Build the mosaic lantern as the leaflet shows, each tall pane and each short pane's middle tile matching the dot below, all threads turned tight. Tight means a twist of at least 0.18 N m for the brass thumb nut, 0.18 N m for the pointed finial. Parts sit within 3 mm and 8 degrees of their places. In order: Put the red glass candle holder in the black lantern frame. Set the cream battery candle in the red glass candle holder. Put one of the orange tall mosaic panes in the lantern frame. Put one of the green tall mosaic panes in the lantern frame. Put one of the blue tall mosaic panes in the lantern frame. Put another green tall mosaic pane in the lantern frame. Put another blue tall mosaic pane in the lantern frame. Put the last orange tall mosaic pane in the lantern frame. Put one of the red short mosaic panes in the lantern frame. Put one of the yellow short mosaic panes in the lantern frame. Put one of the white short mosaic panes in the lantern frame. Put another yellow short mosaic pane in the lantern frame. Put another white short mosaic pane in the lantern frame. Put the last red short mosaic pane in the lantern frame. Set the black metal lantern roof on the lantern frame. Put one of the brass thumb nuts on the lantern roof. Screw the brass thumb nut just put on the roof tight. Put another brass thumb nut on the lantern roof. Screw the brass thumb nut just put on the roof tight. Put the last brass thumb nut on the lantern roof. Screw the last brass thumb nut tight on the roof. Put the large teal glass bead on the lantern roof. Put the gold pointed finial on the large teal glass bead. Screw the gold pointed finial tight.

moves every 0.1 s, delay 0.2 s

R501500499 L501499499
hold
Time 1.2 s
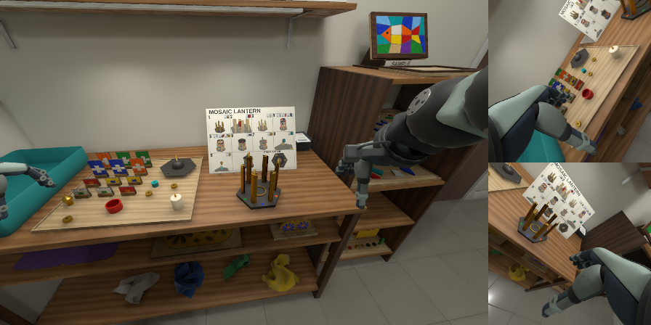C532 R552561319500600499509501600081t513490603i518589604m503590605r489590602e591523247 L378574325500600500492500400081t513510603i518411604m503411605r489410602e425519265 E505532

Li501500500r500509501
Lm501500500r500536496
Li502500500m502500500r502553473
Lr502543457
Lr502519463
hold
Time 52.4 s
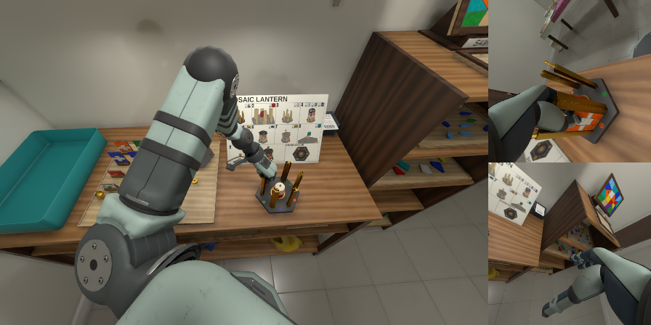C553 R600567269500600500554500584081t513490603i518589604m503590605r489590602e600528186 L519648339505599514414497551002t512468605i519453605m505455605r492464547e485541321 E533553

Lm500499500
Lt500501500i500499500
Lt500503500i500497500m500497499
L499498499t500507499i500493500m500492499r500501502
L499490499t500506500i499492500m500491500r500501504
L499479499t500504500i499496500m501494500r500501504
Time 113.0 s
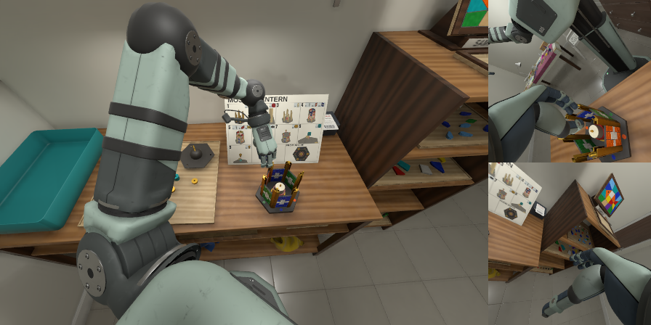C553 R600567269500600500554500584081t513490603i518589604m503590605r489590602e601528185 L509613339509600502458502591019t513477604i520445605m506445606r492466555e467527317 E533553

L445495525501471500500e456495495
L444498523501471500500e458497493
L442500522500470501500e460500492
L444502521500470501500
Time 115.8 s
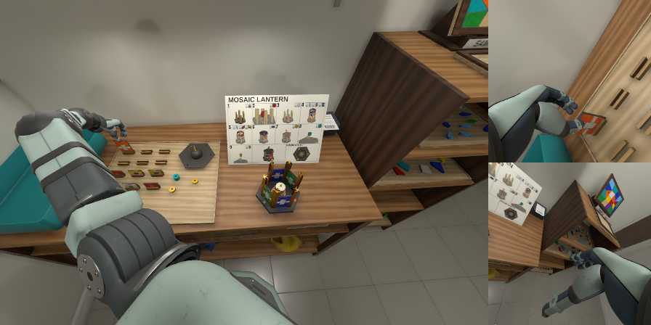C553 R600567269500600500554500584081t513490603i518589604m503590605r489590602e601528186 L364644390492600499501499400019t513477604i520445605m506445606r492466555e404569312 E533553

L500508499501500501500
L500502498
hold
hold
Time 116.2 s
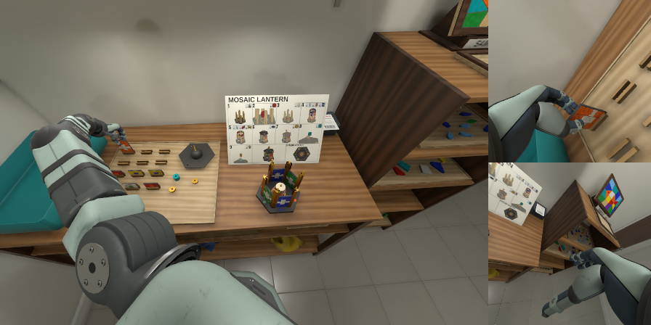C553 R600567269500600500554500584081t513490603i518589604m503590605r489590602e601528186 L362648390491600499503500400019t513477604i520445605m506445606r492466555e404573312 E533553

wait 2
L503501499t500499500i500502500m499502500
L504504499501500500500t500495500i500505500m499506500
L503503499i500505500
Lt500496500i500505500m500506500
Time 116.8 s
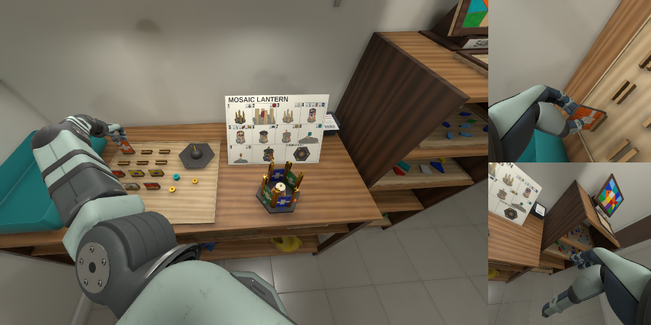C553 R600567269500600500554500584081t513490603i518589604m503590605r489590602e601528186 L363649390491600500503500400015t513475604i520447605m505447606r492466555e404574312 E533553

Lt500496500i500505500m500506500
Lt500496500i500505500m500506500
Lt500496500i500506500m500506499
Lt500497499i499502499m500503498
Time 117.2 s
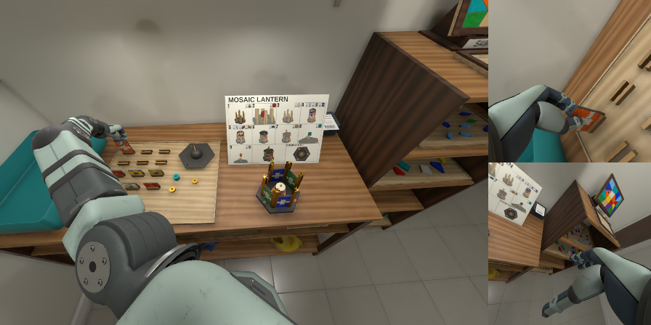C553 R600567269500600500554500584081t513490603i518589604m503590605r489590602e601528186 L363650390491600500503500400004t513471605i520453606m505454606r492466555e404574312 E533553

Lt501488496i499505498m500505497r500500498
Lt502480492i498507496m499508495
Lt502479491i498509496m499510495r500500497
L502497499t502479491i498510496m499511494
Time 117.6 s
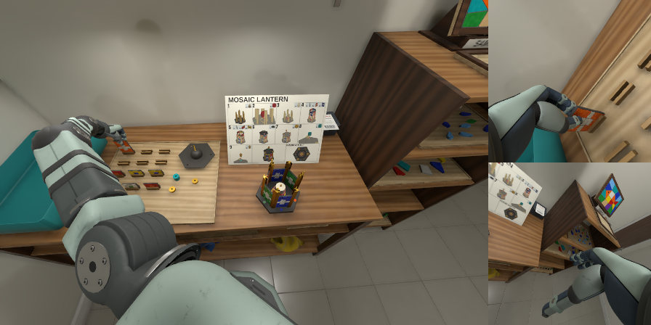C553 R600567269500600500554500584081t513490603i518589604m503590605r489590602e601528186 L363650390491600500503500400001t513469604i520455605m505455605r492466554e404574312 E533553

L504488498500501500500r500500498
L510479498500503500500r500500498
L526478494500508500500r500500498
L542480488499513500500
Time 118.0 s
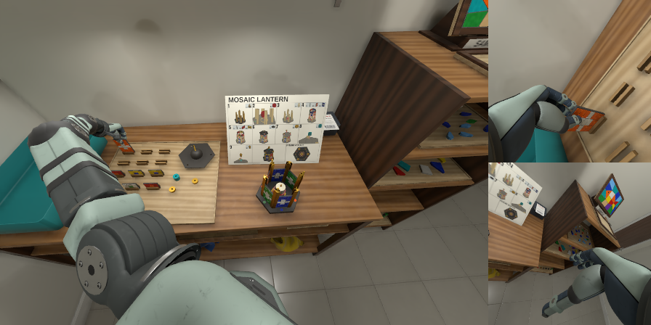C553 R600567269500600500554500584081t513490603i518589604m503590605r489590602e602528185 L365646390491600500501500400001t513469604i521456605m503456605r492466551e405568312 E533553

L550479485498516501500r500500498
L555479484498518501500
L558479485498519500500e522462499
L558479485497519500500r500499498
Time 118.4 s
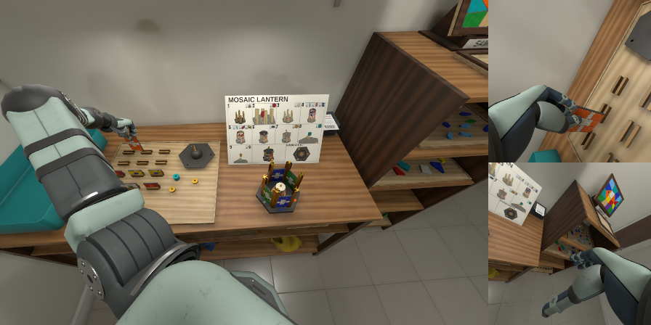C553 R600567269500600500554500584081t513490603i518589604m503590605r489590602e601528186 L386637385490600501478499402001t513469604i521456605m503456605r492466549e413548314 E533553

L558480485497519500500
L560480485498520500500
L559480485498519500500
L559479485498519501500r500499500
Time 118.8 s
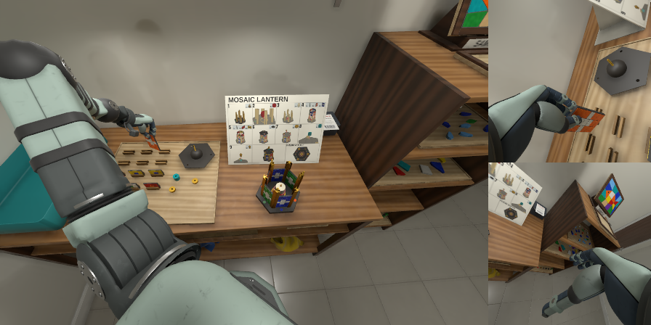C553 R600567269500600500554500584081t513490603i518589604m503590605r489590602e601528186 L412628379490599500451495413001t513469604i521456605m503456605r492465547e425533313 E533553

L558479485498519501500i496510495
L558479485498519501500
L558479485498519501500
L557480485499519501500
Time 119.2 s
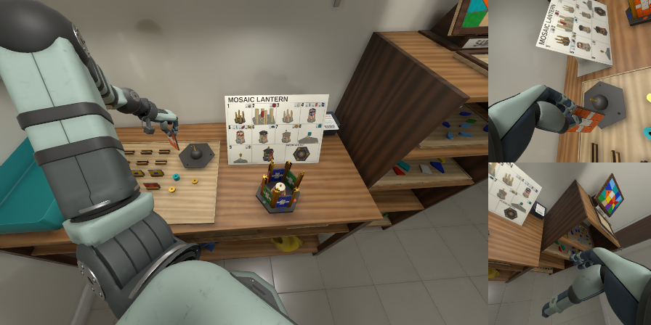C553 R600567269500600500554500584081t513490603i518589604m503590605r489590602e601528186 L438620373488599501428492431001t512469604i519455605m503456605r492464547e439523310 E533553

L558480484499519501500
L559481484499519501500
L559484483499519501500
L559488482499519501500
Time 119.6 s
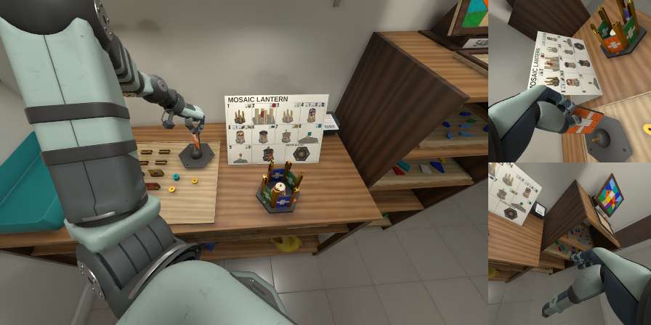C553 R600567269500600500554500584081t513490603i518589604m503590605r489590602e601528186 L463611366486599503412489455000t512469604i518455605m503456605r492464547e453516306 E533553

L559491481499519502500
L558494480499519502500t501479491
L558497477500519501500
L556498476500518501500
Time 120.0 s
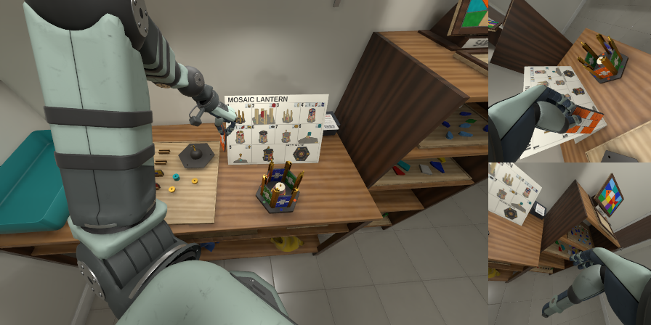C553 R600567269500600500554500584081t513490603i518589604m503590605r489590602e601528186 L490608358484599506403485483000t512469604i518455605m503456605r492464547e467514302 E533553

L555499474500518502500
L554499471500517502500
L553499468500517501500
L552499466500517501500
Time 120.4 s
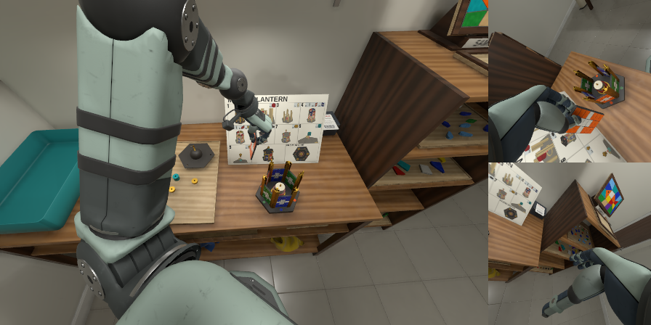C553 R600567269500600500554500584081t513490603i518589604m503590605r489590602e600528186 L515608347483598510402482510000t512469604i518455605m503456605r492464547e480514297 E533553

L551499464501516501500
L548499465501516501500
L539503471500513500500
L528508478500509500500e510507502
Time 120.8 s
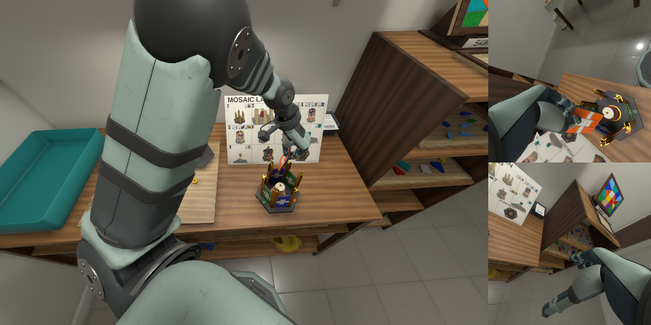C553 R600567269500600500554500584081t513490603i518589604m503590605r489590602e600528186 L538608332484598515409479535000t512469604i518455605m503456605r492464547e491516291 E533553

L515513489500505500500e505507507
L503516497t500479491m502510495e503507510
L498511500e501505508
Le500502504
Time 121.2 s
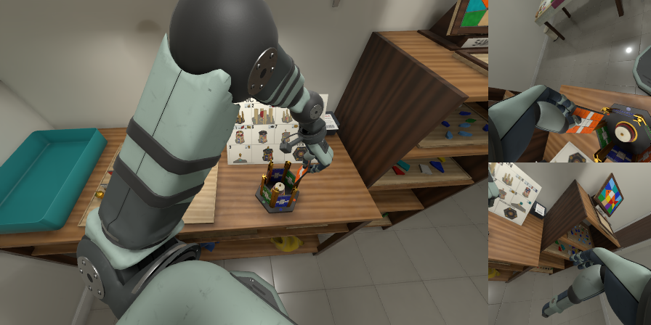C553 R599567269500600500554500584081t513490603i518589604m503590605r489590602e600527186 L547613326485597516412479543001t512469604i518455605m504456605r492464547e495519293 E533553

Li499510496m498508496
hold
hold
Lt502480491m497511494
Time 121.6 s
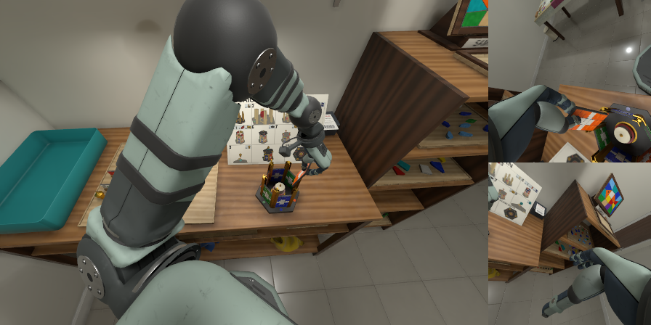C553 R600567269500600500554500584081t513490603i518589604m503590605r489590602e600528186 L547614326485598516412479543000t511468604i519456605m507454606r492464547e495520293 E533553

hold
hold
Lt504480491m500513493
hold
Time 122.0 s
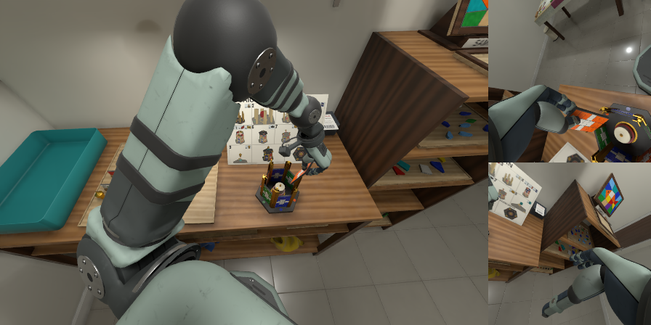C553 R600567269500600500554500584081t513490603i518589604m503590605r489590602e600528186 L547614326485598516412479543000t510468604i520456605m504454606r492464547e495520293 E533553

hold
hold
L500501499502496497500
L502503498503492494500
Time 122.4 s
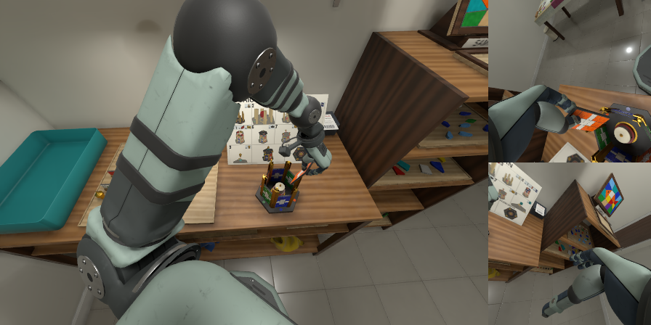C553 R600567269500600500554500584081t513490603i518589604m503590605r489590602e600528186 L547614326485598516412479543000t511468604i520456605m508454606r492464547e495520293 E533553

L502503498503491494500e496497498
L502503498504492494500t504480491i498508496e493496501
L502502498503495496500
L503502498
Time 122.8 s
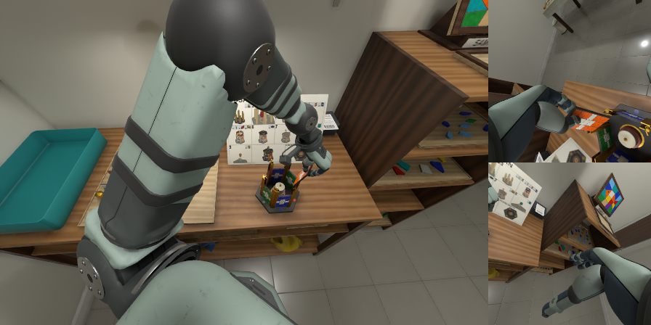C553 R600567269500600500554500584081t513490603i518589604m503590605r489590602e600528186 L548616326491598520406486530000t511468604i520456605m508454606r492464547e493518292 E533553

L503503497
L502502498
L502501498t505480492i498508497m496513493
L501500498499500499500
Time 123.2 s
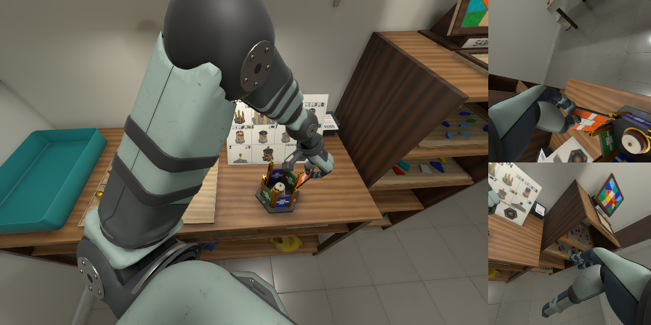C553 R600567269500600500554500584081t513490603i518589604m503590605r489590602e600528186 L550617325492598520405486529000t512468604i520456605m508454606r492464547e494518291 E533553

L496500500498499496500
L492501503497499493500
L489502504496500490500t504480491i498509496m496514492
L488503505494500489500
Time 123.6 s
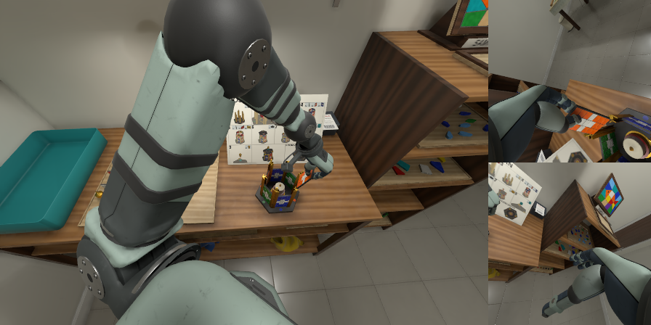C553 R600567269500600500554500584081t513490603i518589604m503590605r489590602e600528186 L550618325497598518404492528000t513468604i520455605m508454606r492464547e492519295 E533553

L489504505494500489500
L491503504495500490500
L494502501497500494500
hold
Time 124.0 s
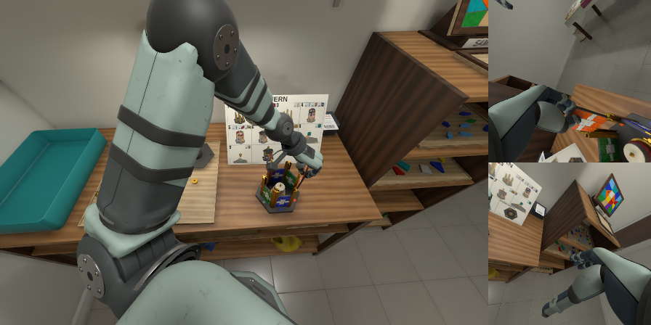C553 R600567269500600500554500584081t513490603i518589604m503590605r489590602e600528186 L546619327514599510405510529000t512468604i520456605m506454606r492464547e484521305 E533553

L499499499
hold
hold
hold
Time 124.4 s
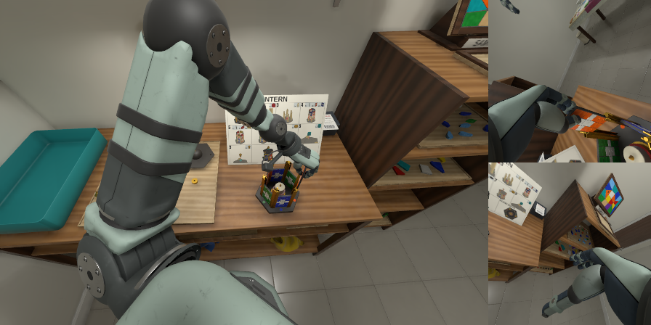C553 R600567269500600500554500584081t513490603i518589604m503590605r489590602e600528186 L546620327515599509405512529000t512468604i520456605m506454606r492464547e483522306 E533553

L499509500t506480491i498508497
L499520500
L499527500
L499531500
L498533500
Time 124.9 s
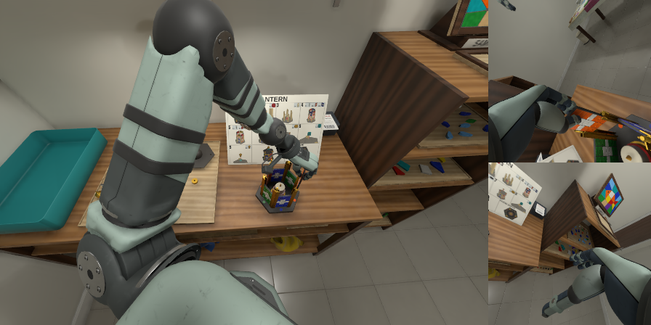C553 R600567269500600500554500584081t513490603i518589604m503590605r489590602e600528186 L546626327515599509405512529000t512468604i520456605m506454606r492464547e486527310 E533553

L498533499
L498531499
L499528499
L499520500
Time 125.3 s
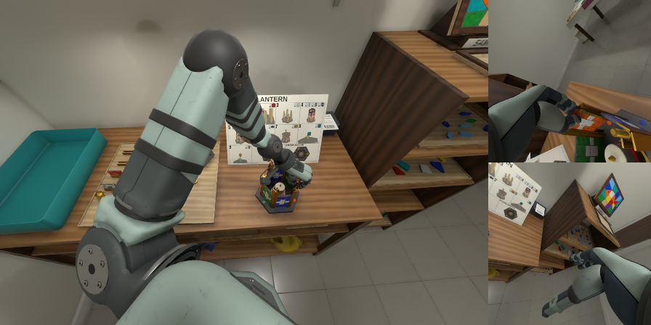C553 R600567269500600500554500584081t513490603i518589604m503590605r489590602e600528186 L546640327515599509405512529000t512468604i521456605m506454606r492464547e490537316 E533553

L498511500
L498504499
Lt507480491m498515491
hold
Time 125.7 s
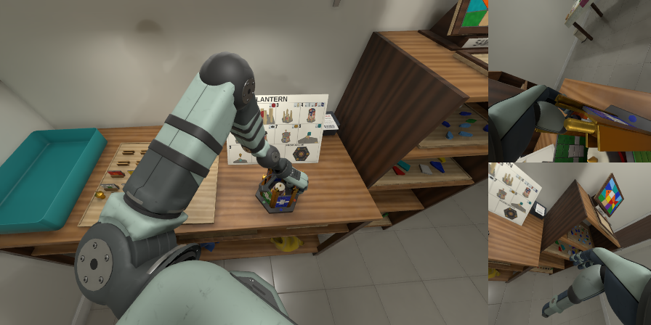C553 R600567269500600500554500584081t513490603i518589604m503590605r489590602e600528185 L546648327515598509405512529000t512468604i521456605m506454606r492464547e492542318 E533553

hold
L499500499t503489497i499504499m498508496
Lt499500500i499500500m499500500
L498500499i500499500m499499500
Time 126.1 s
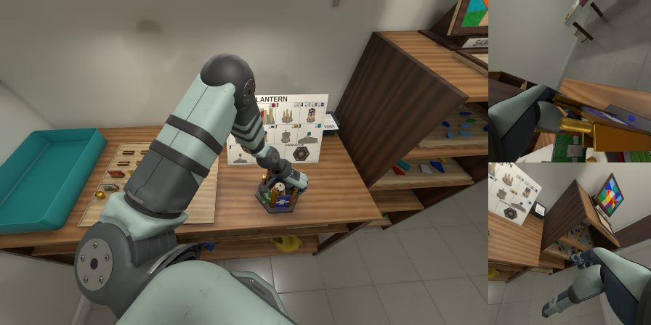C553 R600567269500600500554500584081t513490603i518589604m503590605r489590602e600528185 L546649327515598509405512529001t513469604i521456606m507454606r492464547e492543318 E533553

Lt500500499
Lt501500500i500499500m499499500
Lt501501500
L499499500t501505500i500495499m500495499
L499498500t500508500i500491499m500490498r500501504
L499489500i500492500m500493499r500502505
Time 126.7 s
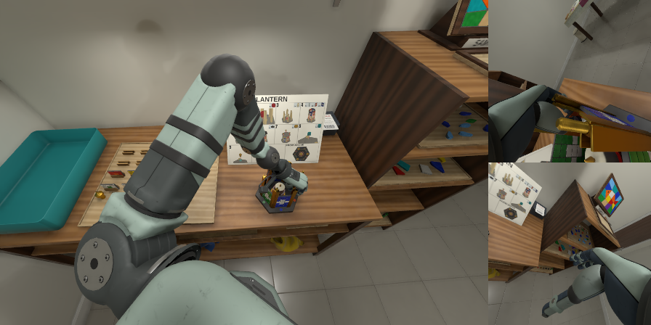C553 R600567269500600500554500584081t513490603i518589604m503590605r489590602e600528186 L546649327515598509405512528006t512471604i521453606m506451607r492464547e492543319 E533553

L499478499t500503500m499497500r500502505
L499463499r500501504
L497453500500501500500t500499500r500500503
L487453504500504500500m500501500
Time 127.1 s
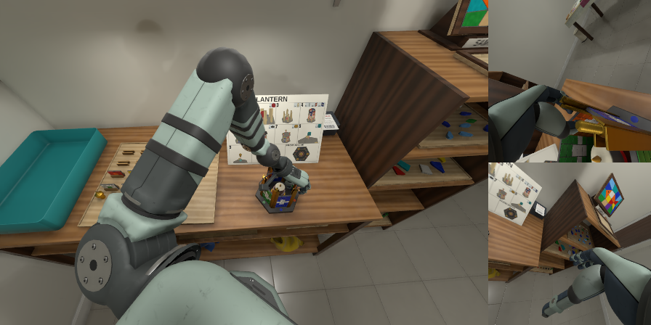C553 R600567269500600500554500584081t513490603i518589604m503590605r489590602e600528185 L546642327515599509405512528020t512477604i520445605m506444605r492466553e489535315 E533553

L474458510499507500500r500500501
L459474517499510501500
L448489523499514502500
L443494525499516502500
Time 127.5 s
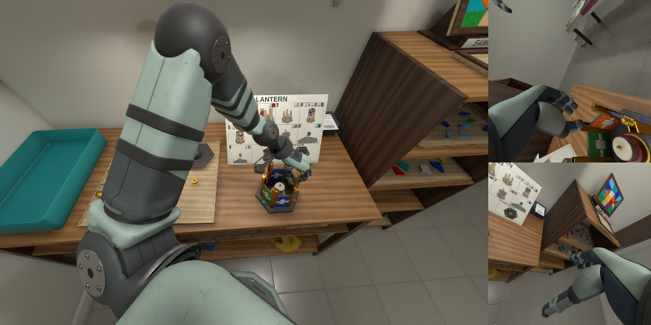C553 R600567269500600500554500584081t513490603i518589604m503590605r489590602e600528186 L538623330515599508407512536019t512477604i520445605m505445605r492466555e477524312 E533553

L442495524499516502500
L442495523499515502500
L443495523500515503500
L443495523500516503500
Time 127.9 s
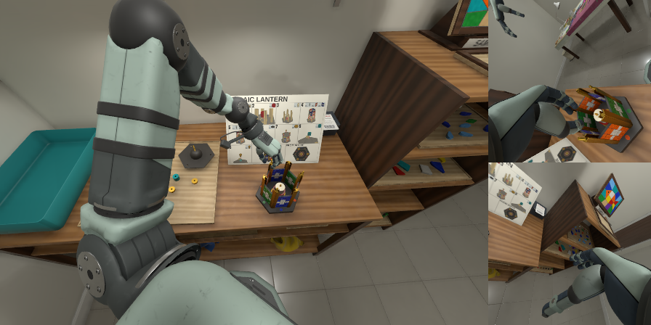C553 R600567269500600500554500584081t513490603i518589604m503590605r489590602e601528185 L513620340514599503418510556019t512476604i520445605m505445605r492466555e464526317 E533553

L443495524500516502500
L443496524500515502500
L443496523500515503500
L443495521500516503500
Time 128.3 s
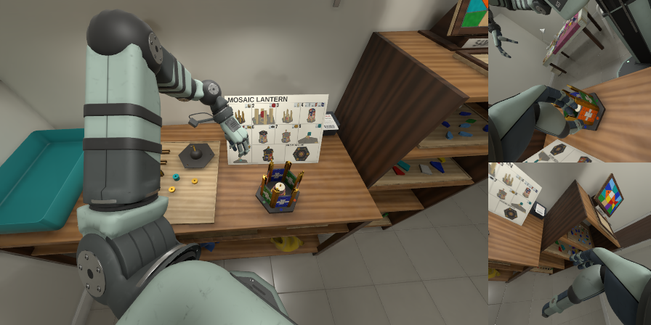C553 R600567269500600500554500584081t513490603i518589604m503590605r489590602e601528186 L488617351511599500433507574019t512476604i520445605m505445605r492466555e451533322 E533553

L442497517500516503500
L446507506501514502500
L451518494501512502500
L457523488500510502500
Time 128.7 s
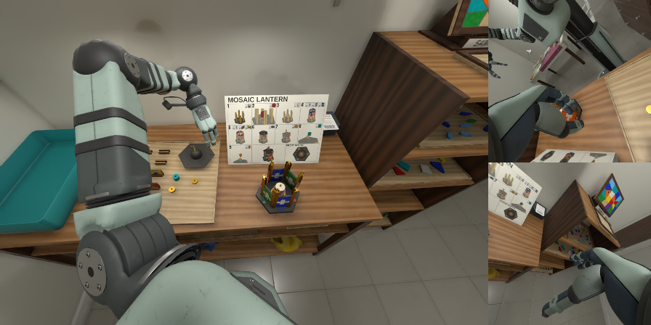C553 R600567269500600500554500584081t513490603i518589604m503590605r489590602e601528185 L462617359507600498452505588019t512476604i520445605m505445605r492466555e438543325 E533553

L462524486500509502500e508504504
L463525486501509502500e513503505
L462525485501509501500e514508506
L462526485501509501500e511512508
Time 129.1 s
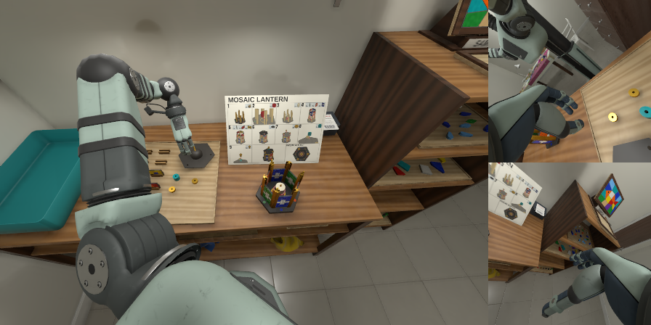C553 R600567269500600500554500584081t513490603i518589604m503590605r489590602e601528185 L443627355505600498466504594019t512476604i520445605m505445605r492466555e440546327 E533553

L461526486501509502500
L462526486501509502500
L463525486501509501500
L463525486501508501500
